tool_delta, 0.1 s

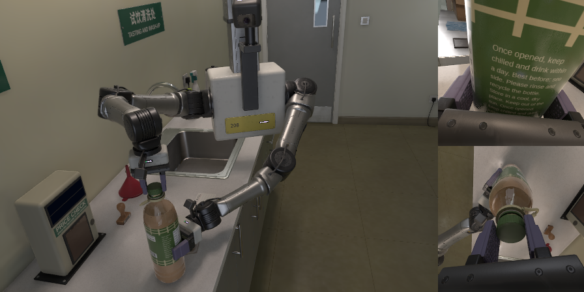R -207 466 759, 0 100 0, -98 0 -19, 38. L -207 669 759, -68 0 -74, -74 0 68, 88. Base. Camera 777, -3 43 90, 100 8 0

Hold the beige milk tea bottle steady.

R500500500500500500497 L500499500500500500497 B500500500
